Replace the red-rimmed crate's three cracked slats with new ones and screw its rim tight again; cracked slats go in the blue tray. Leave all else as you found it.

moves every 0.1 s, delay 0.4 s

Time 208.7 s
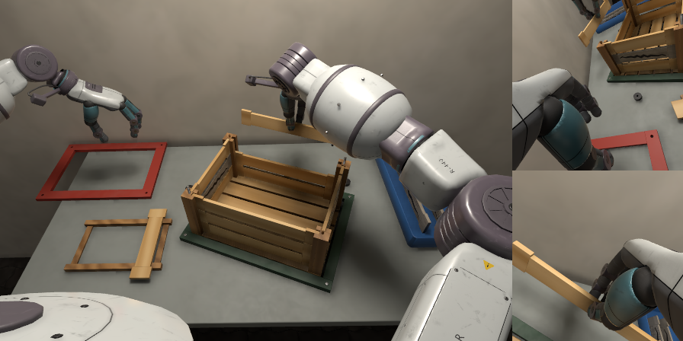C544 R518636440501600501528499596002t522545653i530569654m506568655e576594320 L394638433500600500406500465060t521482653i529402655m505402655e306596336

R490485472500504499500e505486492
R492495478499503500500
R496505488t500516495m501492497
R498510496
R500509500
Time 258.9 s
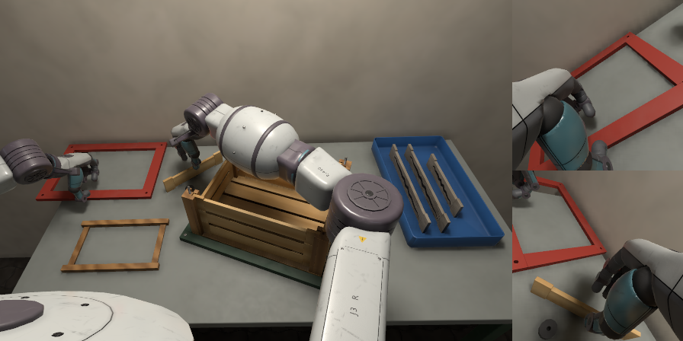C544 R440669438500600500437500578035t522530654i530586654m505586655e541615341 L364679418500600500502500400026t524474634i525409635m508446593e288619304

R501518499t500505500i500495500m500494500e501508499
R500514499499499500500t500505500i500495500
R500507500t499505500i500495500m500494500
Rt499505500i500495500m500494500
Rt500505500i500495500m500494500
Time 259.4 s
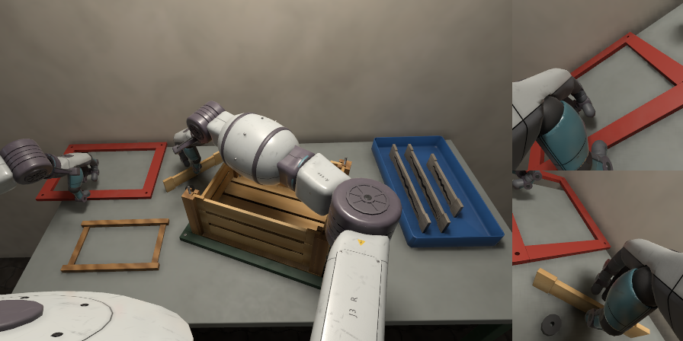C544 R440676438500600500436500577024t522537654i530581655m505581655e541618341 L363679418500600500502500400026t524474634i525409635m508446593e288619304

Rt500506500i500495500m500494500
Rt500506500i500495500m500494500
Rt500501499i500495500m500499499
Ri500494500
Rt500508498i500497499m501496498
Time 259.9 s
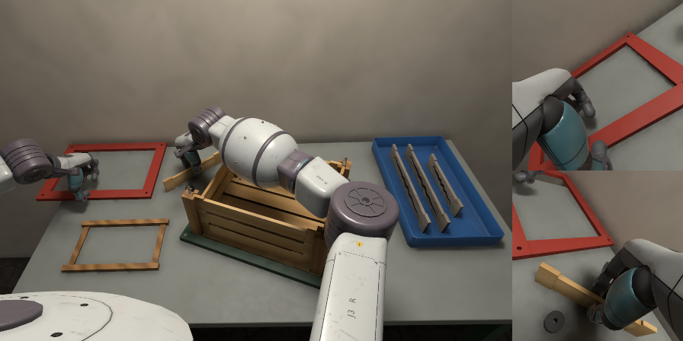C544 R440679438500600499436501577008t521544654i530573655m505572655e541620341 L363679418500600500502500400026t524474634i525409635m508446593e288619304

Rt501515496i499495497m501494498
R500499500t502522494i499491496m501492498
R500493500t502521493i499489495m500492497
R500485500
R500473500i500487495
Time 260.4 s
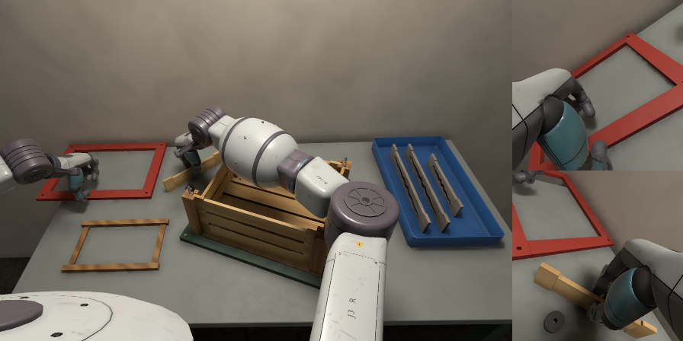C544 R440679438500600499436500577005t521544654i530569655m506570654e541620341 L363679418500600500502500400026t524474634i525409635m508446593e288619304

R500463500e501480500
R500453500e501474500
R501448499e500472500
R505449494500497500500e505475498
R510450488500493500500e512478495
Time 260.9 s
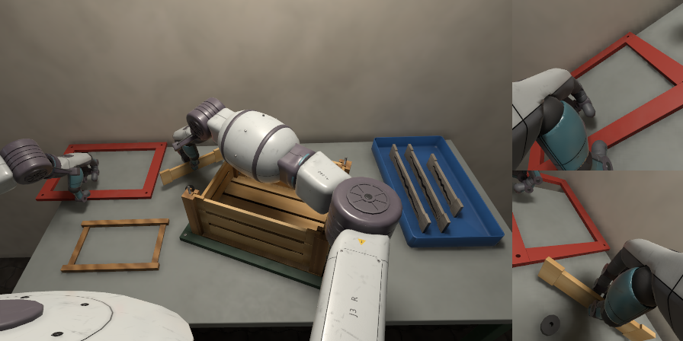C544 R440671438500600500436500577002t522547654i530571655m505569655e541617341 L363679418500600500502500400026t524474634i525409635m508446593e288619304

R518456479500489500500e521484492
R522460473500487500500e528488488
R522468473500487500500e527492488
R519477476500488500500e522496490
R516483480500489500500e519498491
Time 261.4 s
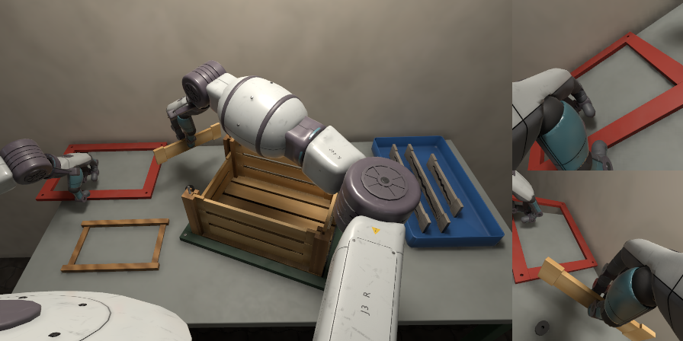C544 R443645435500600500431500572002t522547654i530570655m505569655e544604340 L363679418500600500502500400026t524474634i525409635m508446593e288619304

R515485481499490500500
R519484476499488500500
R522482471500486499500
R522488473500486499500
R517496478499489500500t501518494i499488496m501491496
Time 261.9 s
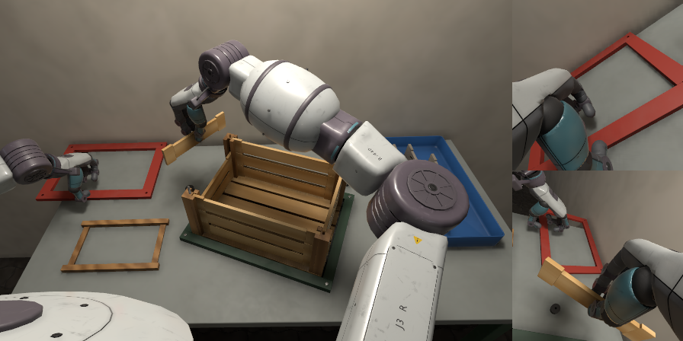C544 R453631422500600502417499556002t522547654i530570655m505569655e556600334 L363679418500600500502500400026t524474634i525409635m508446593e288619304

R509506488499493500500e509505495
R504510495
R500508499
hold
hold
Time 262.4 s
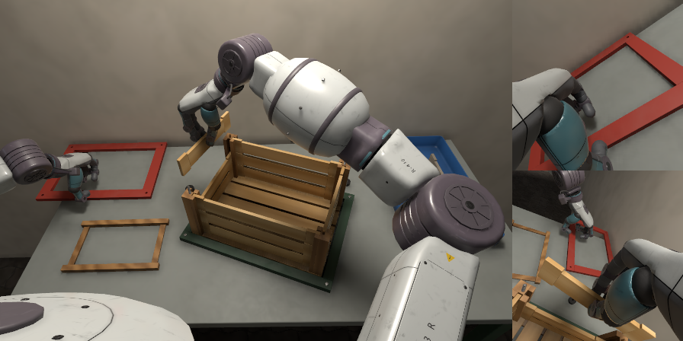C544 R462625409500600503407499538002t522547654i530571655m506569655e566602328 L364679418500600500502500400026t524474634i525409635m508446593e288619304

hold
R500501499501498500500
R500501499502496500500
R501501499502494499500
R501502499502495499500
R500506500502497499500
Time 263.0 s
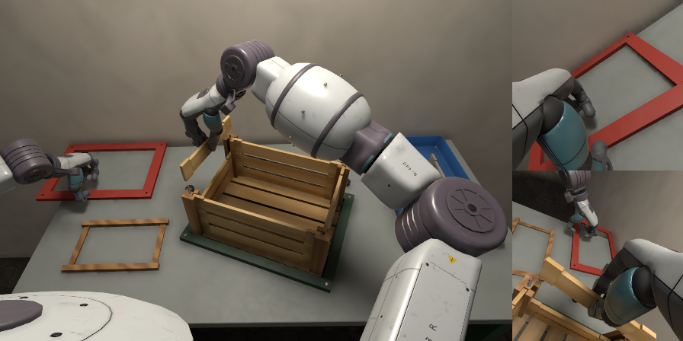C544 R462628408501600502407500536002t522547654i529570655m506569655e568603327 L363679418500600500502500400026t524474634i525409635m508446593e288619304

R501511500502499499500
R501513500502499499500
R501513500502499500500
R501511500502500500500
R501509500
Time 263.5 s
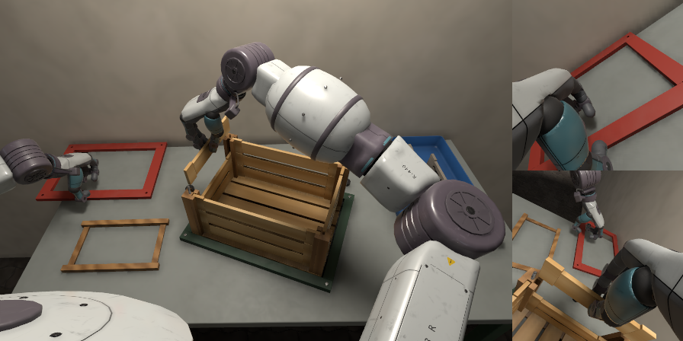C544 R463630408502600506404500529002t522547654i529570655m506569655e568604327 L363679418500600500502500400026t524474634i525409635m508446593e288619304

R499505500501501500500
R498503501501502500500e500496500
R498501501500503500500
R498501500
R499503498
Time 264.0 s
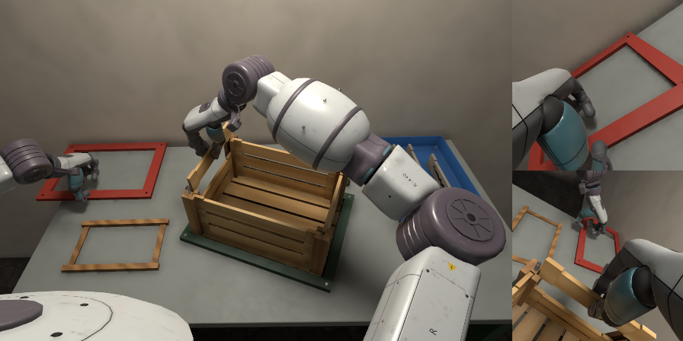C544 R463635408503600509404500528002t522547654i529570655m506569655e569608327 L364679418500600500502500400026t524474634i525409635m508446593e288619304

R501505496499499500500
R502505497
R501504500499500501500
R499503500499499501500
R498502501499497500500
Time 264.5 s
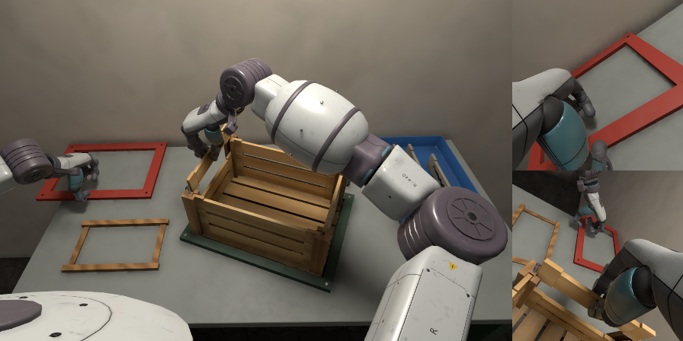C544 R462637408503600509405500531002t521547654i529570655m506569655e569607326 L363679418500600500502500400026t524474634i525409635m508446593e288619304

R497501501499497500500
R497501501499497500500
R499501501499499501500
R501502501498501501500
R502503501498502501500t500518493m501491495
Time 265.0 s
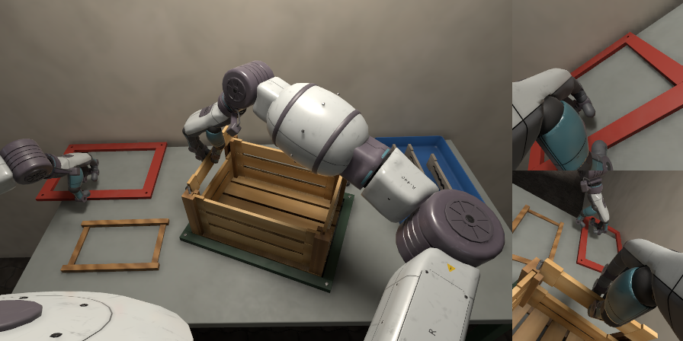C544 R462638408502600508404500528002t521547654i529570655m506568655e569609327 L364679418500600500502500400026t524474634i525409635m508446593e288619304

R502503501498502500500
hold
hold
hold
R500505500499500500500
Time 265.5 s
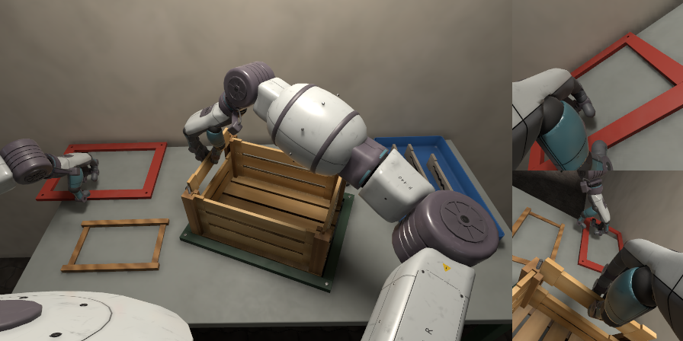C544 R462639408501600505404499528002t521546654i529570655m506568655e568610327 L363679418500600500502500400026t524474634i525409635m508446593e288619304

R500511501
R500518502498500500500
R500521502497500501500e500508500
R500517501e500507500
R500510500
hold
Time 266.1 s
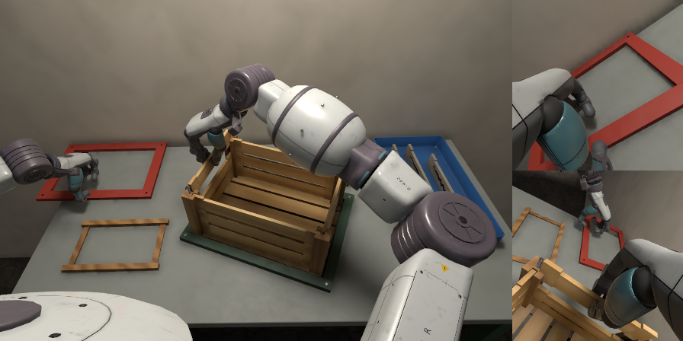C544 R462642408501600503404500529002t521546653i529570655m506568654e568612327 L363679418500600500502500400026t524474634i525409635m508446593e288619304

R500502500
hold
hold
R500501500t500514496i500492497m500494497 L500506500
Rt500505499i500497499m500498499 L499512499
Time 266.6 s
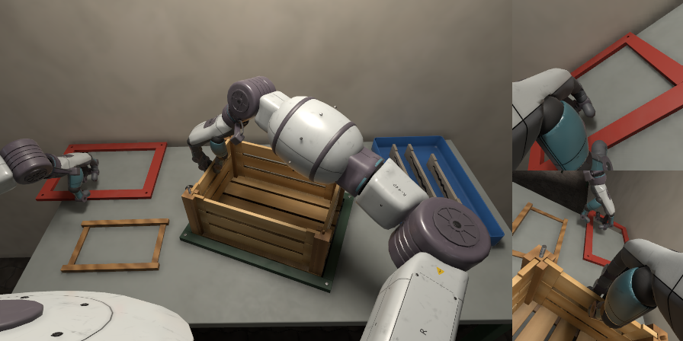C544 R462649409500600501404500529002t521546653i529570655m506568654e568615327 L364679418500600500502500400026t524474634i525409635m508446593e288619304

R500502500t500499500i500501500m500501500 L498517499500499500500
R500501500 L499519499
R500496500i500501500m500501500 L500518500
R500488500t500500499i500501500m500501500 L500514500
R500478500t500498500i500503500m500503500 L500507500
R502471499t500493500i500507500m500507500
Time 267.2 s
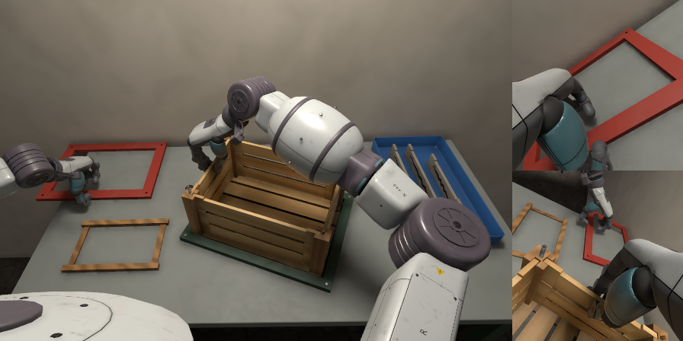C544 R462649409500600501404500529004t521545654i529570655m506569654e568615327 L363683418500600500502500400026t524474634i525409635m508446593e288619304

R509471497t500491500i500509500m500510500e505483497
R517477493500501500500t500490500i500510500m500511500
R530482488t500492500i500508500m500509500
R539486484500501500500m500506500
R545487481e534497474 Li500499502
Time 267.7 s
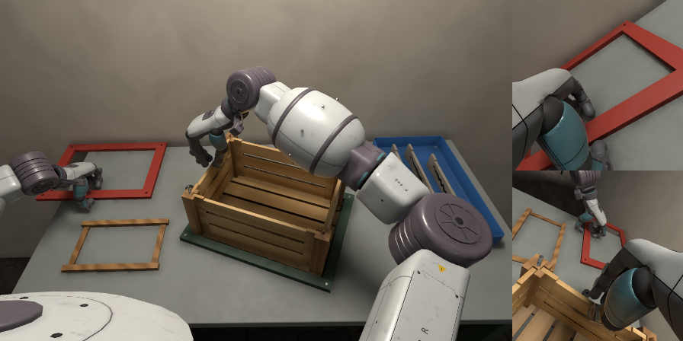C544 R462643409500600501404500529009t521543654i529573655m506571654e568612328 L363688418500600501503501400026t524474634i525410634m508446593e288619305

R547488480499501499500e534495471
R548487480499502499500e533495470
R548487480e531498470
R548488480499501500500e529499470
R547486480499501500500e527497469
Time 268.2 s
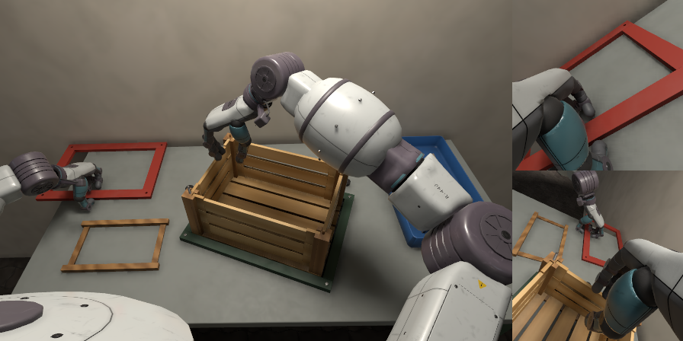C544 R478631401500600502405499530034t521531654i529585655m506585654e580608319 L363688418500600501503501400026t524474633i525410634m508446593e288619304

R547486480e525496469
R547486480499501500500e524497468 Li499499501
R548487480499501500500e523498467
R548487481499502500500e522497466
R548487480e519497468
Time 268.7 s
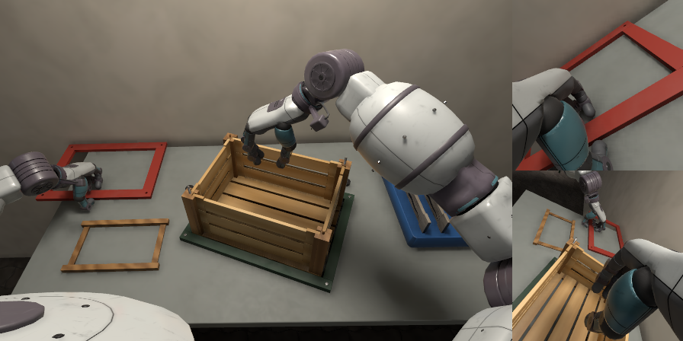C544 R503625390500600501406500533034t521531654i529586655m506586654e596607302 L363688418500600501503501400026t524474633i525410635m508446593e288620304

R547487481499501499500e517498469
R544487482500501499500e515498471
R539490484e512498475
R528492489e508497482
R517495494
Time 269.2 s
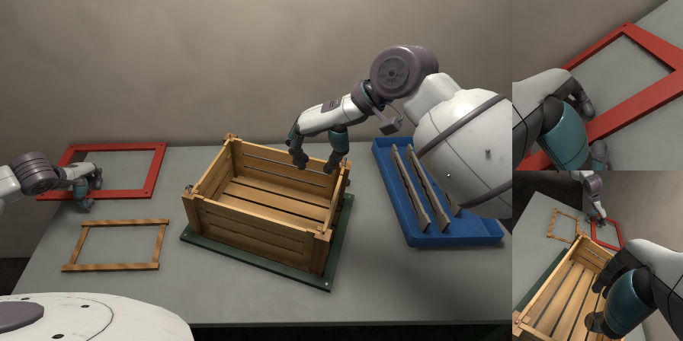C544 R525618379500600501406499535034t521531654i529586655m506586654e607606283 L363688418500600501503501400026t524474633i525410635m508446593e288619304

R507498498 L499504500
hold
hold
hold
hold
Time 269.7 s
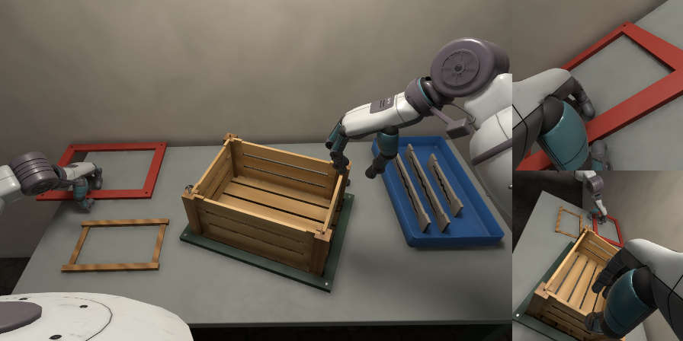C544 R545613370500600501407500536034t521531654i529586655m506586654e612605271 L363688418500600501503501400026t524474633i525409635m508446593e288619304

hold
R499501501
Li499498502
hold
R500500501500501500500
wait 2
Rt500495500i500507501m500495497
Rt500482502i498521503m500480483
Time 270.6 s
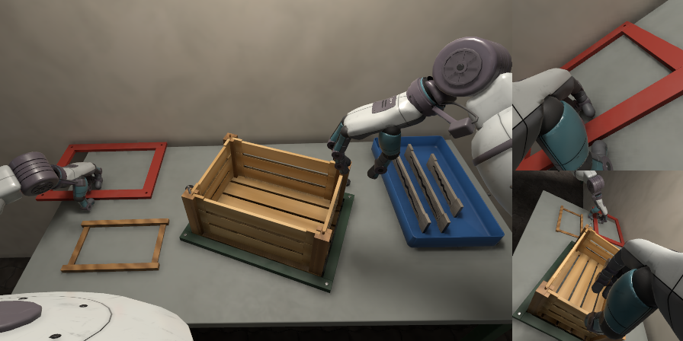C544 R545613370501600501407500536034t521531654i529586655m506586654e612605271 L363688418500600501503501400026t524474633i525410635m508446593e288619304

Rt500467501i494532501m501471463
Rt501465499i493533497m502475452
Rt501472496i495523495m502490462
Rm501499477
Ri499505498m501500489
hold
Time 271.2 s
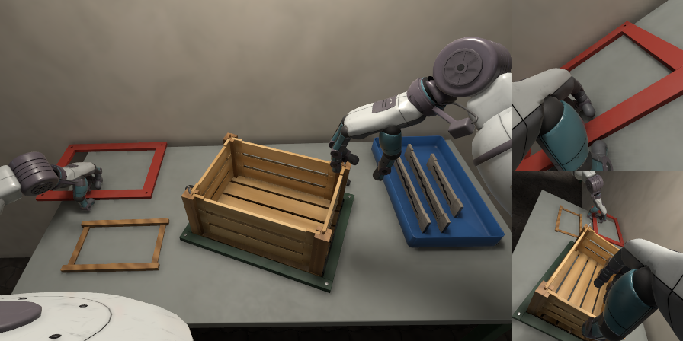C544 R545612370501600501407500537051t521514656i527606658m506566636e612605271 L363688418500600501503501400026t524474633i525410635m508446593e288619304

hold
R498501501t499506502i499493502 Lt500499500i500500501
R496503502t500510501i500488502 L499505500t500495500i501504500
R493504503t500512501i500486502 Li501505500
R491505503t500512500i500488500 Lt500496500
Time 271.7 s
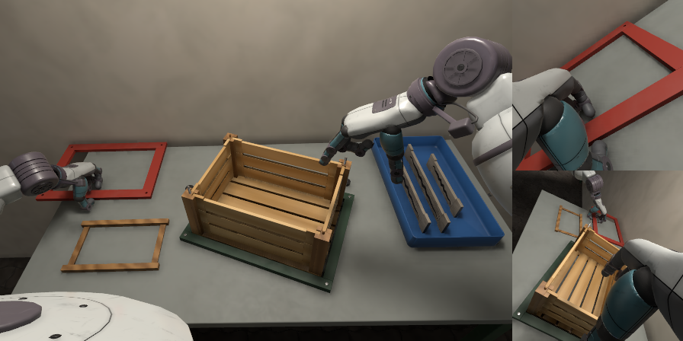C544 R545612370501600501407500537085t522486652i522629653m509555594e612605271 L363688418500600501503501400026t524474633i525410635m508446593e288619304

R490505503t500511500i500490500 Li500504501
R490505503t500511500i500490499 Lt500503500i500504501
R491505504t500510499i500489494 L500503499i500504501
R491505504t500510494i501489488 Li500504501
R491505504t501511487i501495492 Li500504501
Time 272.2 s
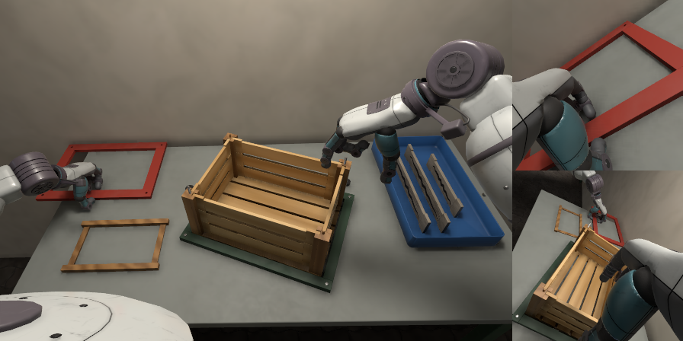C544 R543614371501600501407500537065t522499653i522614655m509554593e612605272 L363689418500600501503501400020t524470633i526414634m508446593e288619304

R491505503t500504494i501498493 L499502499i500504501
R493504502 L499500499500500500500t500497499i500501499m500500499
R495503502t500501497 L499498499502500500500t501491498i501505498m500500497
Rt501504496i500498501m500500499 L500496499503500500500t501487496i502509495m500501496
Rt500501497i500499500 L500495500503500501500t501488496i502510495m500500496
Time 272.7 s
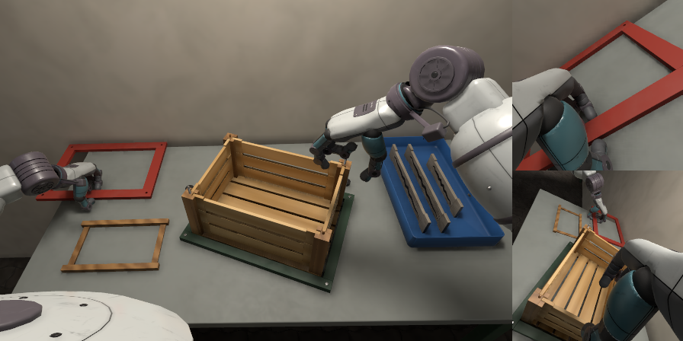C544 R539616372501600501407500537041t522514650i522597646m509554593e611606275 L363689418500600501503501400020t524472633i526418635m508446593e288619305

R500500500t500500498 L501495500503500501500t501487496i502513495m500500496
Ri500501499 L500495499503500500500m500500496
L500492495i503515494m500500496
L500489491i503515493m500500496
L501479484501500500500
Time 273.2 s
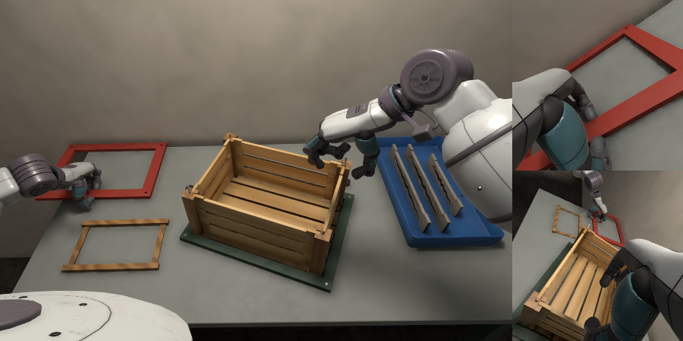C544 R536618373501600501407500537034t523520642i523596643m509554593e610607276 L363687418500600504503504400014t525468632i526420634m509446589e288620303

L502471478m500500496
R500500499 L504464476
L507461477501501500500
L513458481m500499498e499501496
Re500497500 L520456485500502500500
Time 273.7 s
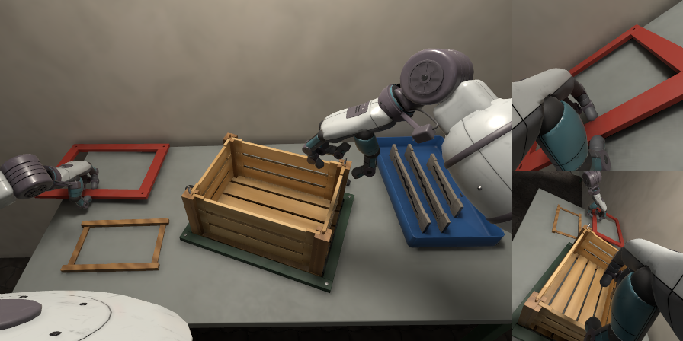C544 R536618374501600501407500537035t523520640i523597642m509554593e610607276 L363682415500600506503506400013t524466633i527420636m509446583e287624298

L526455489500503501500
L530453492500503501500
L532455493500503500500
L534457493500503500500t501491497m500499500
L537461492500503500500
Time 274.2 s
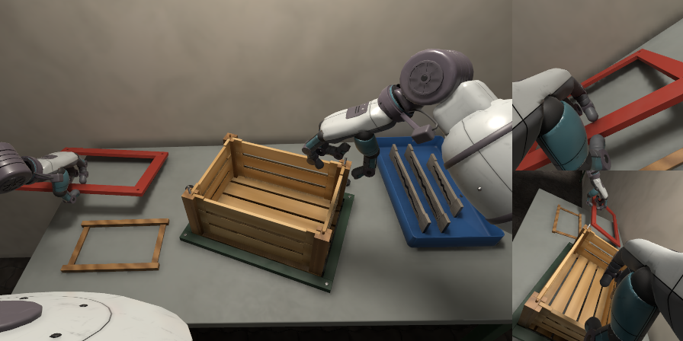C544 R536618373501600501407500537035t523520640i523597642m509554593e610607276 L367665404501600507502507400013t524466633i526419637m509445579e286627293

L541466490501503500500
L546473489501504500500
L549480488500504500500i503517490
L551487488500505500500
L552493488500505499500
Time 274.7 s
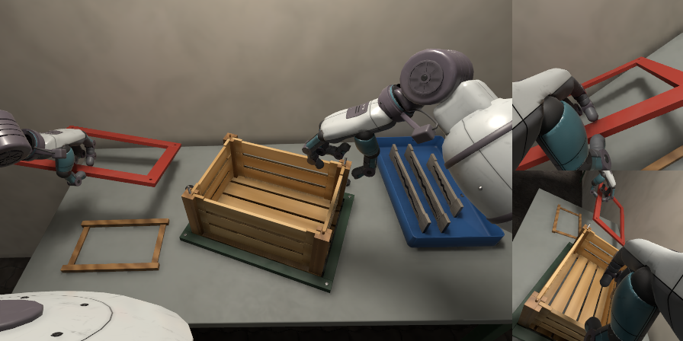C544 R536618374501600501407500537035t523520640i523597642m509554593e610606276 L385640399500600507496507400014t525466632i526419638m509444579e289615307

L552497487501505499500e523468533
L553499486501505499500
L555501486500505500500t502490497i501509497
L554500488500505500500t501493498i500503502
L549501488500504499500t499506504i498494507m500502514
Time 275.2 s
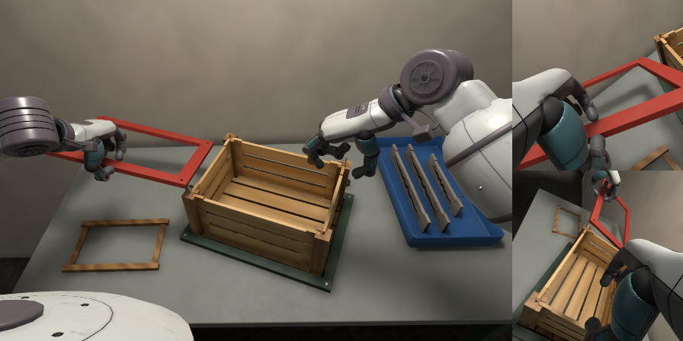C544 R536618374501600501407500537035t523520640i523597642m509554593e610606276 L410631392500600507489507401014t524465632i527419638m509444579e298596324

L529501492t498505504i498496506e522484519
L510500497500501499500t499501503i499500504
Lt499495501
Lt500494500
Lt500494500
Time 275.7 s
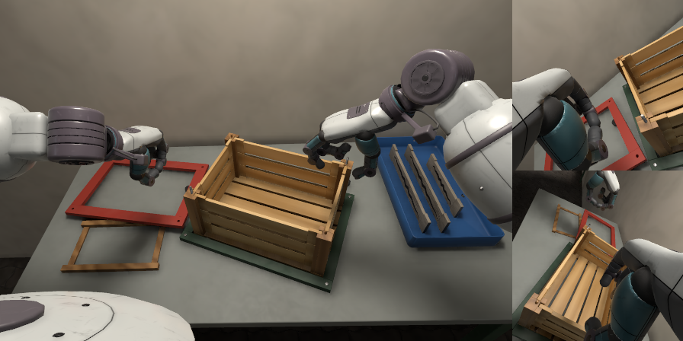C544 R536618373501600501407500537035t523520640i523597642m509554593e610606276 L435630385501600507481507402000t526453629i529436630m509444579e316577341

hold
L499501500t500502500i499494500
L494505501t500506500i499491500
L487511503499499500500t500510501i499489500
L478519505498499500500t500511500i499489500
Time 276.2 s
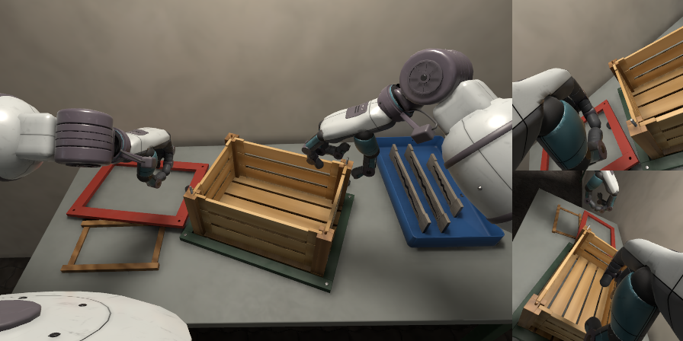C544 R536618373501600501407500537035t523520640i523597642m509554593e610606276 L439630384502600508480508402000t524454633i528435635m509446593e317576343

L470525507498499500500t500511500i499489500
L464530508497499499500t500511500i498489500
L464530507497498499500t500511502i498490500
L470525506t500507500
L477520505499499500500
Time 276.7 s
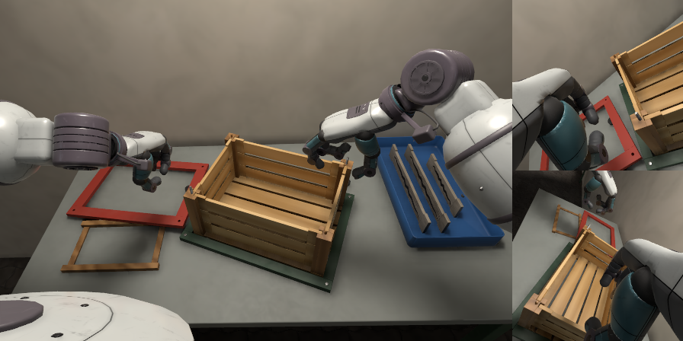C544 R536618373501600501407500537035t523520640i523597642m509554593e611606276 L435635385501600506481506402006t524461634i527423635m509446593e313581340

L482516504499499500500
L480517504498499500500
L473522506498499500500
L466528507497499500500
L463532508497498500500
